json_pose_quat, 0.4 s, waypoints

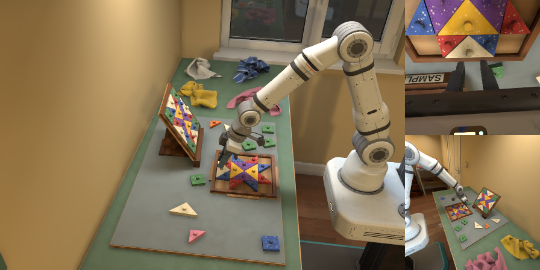R 576 57 69, 36 3 -93, -9 100 -1, 26. Base. Camera 522 1093 925, 10 -81 -58, -99 -13 2
{"arm": {"position": [0.576, 0.057, 0.069], "rotation": [0.186, -0.046, 0.982, 0.005], "gripper": 0.026}, "base": [0.000, 0.000, 0.000]}

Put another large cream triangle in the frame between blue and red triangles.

{"arm": {"position": [0.646, 0.199, 0.085], "rotation": [0.059, 0.137, 0.989, -0.010]}}
